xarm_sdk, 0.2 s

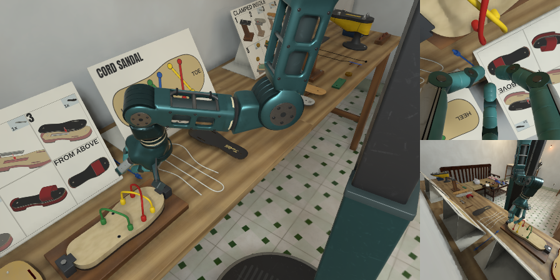R 412 171 128, 65 4 -76, 67 45 59, 18, tips 0 -17 153, 15 9 152, -15 9 152. Base. Camera -73 564 669, 42 -67 -62, -85 -52 -1
arm.set_servo_cartesian([412.0, 170.8, 128.4, 142.2, 15.3, 112.0])
arm.set_gripper_position(104)
arm.move_thumb(0.0, -17.1, 152.7)
arm.move_index(14.8, 8.5, 152.3)
arm.move_middle(-15.4, 8.9, 152.5)
base.move(0.0, 0.0, 0.0)

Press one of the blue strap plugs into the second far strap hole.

arm.set_servo_cartesian([413.5, 160.8, 125.5, 139.2, 7.2, 99.9])
arm.set_gripper_position(105)
arm.move_thumb(0.0, -17.3, 152.8)
arm.move_index(14.9, 9.0, 152.4)
arm.move_middle(-15.6, 8.4, 152.5)
base.move(-0.2, 0.0, 0.0)
